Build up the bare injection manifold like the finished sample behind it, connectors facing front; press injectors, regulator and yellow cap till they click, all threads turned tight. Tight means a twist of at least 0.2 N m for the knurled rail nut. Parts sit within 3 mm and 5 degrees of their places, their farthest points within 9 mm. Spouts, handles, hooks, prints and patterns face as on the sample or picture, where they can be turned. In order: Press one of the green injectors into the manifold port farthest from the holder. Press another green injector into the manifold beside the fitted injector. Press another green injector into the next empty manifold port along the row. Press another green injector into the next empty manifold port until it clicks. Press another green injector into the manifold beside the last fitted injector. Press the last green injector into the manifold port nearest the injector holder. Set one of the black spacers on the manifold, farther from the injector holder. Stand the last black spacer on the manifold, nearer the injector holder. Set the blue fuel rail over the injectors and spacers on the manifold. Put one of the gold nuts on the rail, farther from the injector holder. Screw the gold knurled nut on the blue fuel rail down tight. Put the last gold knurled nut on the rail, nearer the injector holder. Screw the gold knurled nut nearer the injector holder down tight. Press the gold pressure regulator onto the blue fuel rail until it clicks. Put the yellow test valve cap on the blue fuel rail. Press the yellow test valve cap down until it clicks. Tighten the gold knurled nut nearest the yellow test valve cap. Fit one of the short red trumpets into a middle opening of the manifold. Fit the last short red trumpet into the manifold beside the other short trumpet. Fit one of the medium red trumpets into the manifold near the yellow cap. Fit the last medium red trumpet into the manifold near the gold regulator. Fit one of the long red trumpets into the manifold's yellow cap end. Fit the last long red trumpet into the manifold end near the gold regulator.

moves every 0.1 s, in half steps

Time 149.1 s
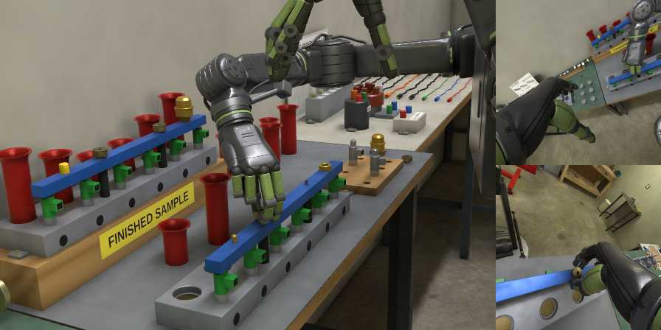C518 R503598492501600501550500414025t515527624i524568625m506567626r490540566l479539559e538553566 L522531427500600500597500476096t515512623i521394624m504394625r487393622l472396602e566541378

R501496502500416500500t500505500i500496500m500495500
R501496502500442500500t500499500m500495500
R501498504501488502500i500496501m500494500e501488476
R504498505503534501500i500496500m500500499
R503500507503574501500
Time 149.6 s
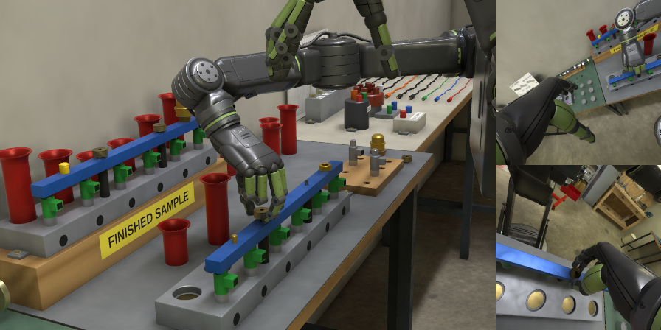C518 R503598492501600501575500434021t515526625i524563626m506561626r490540566l479539559e537551554 L523531427500600500597500476096t515512623i521394624m504394625r487393622l472396602e565541378

R502500506501598502500t500511498i499496499m500494498r500500499l500500499
R501498504499608503500t501519495i498493498m500489497r500500497l500500497
R501498504498606501500t502524492i498490496m499485494l501500497
R501498502498596501500i498489496r500500497
R501498502498586501500t502521493r500500497l501501498e514450546
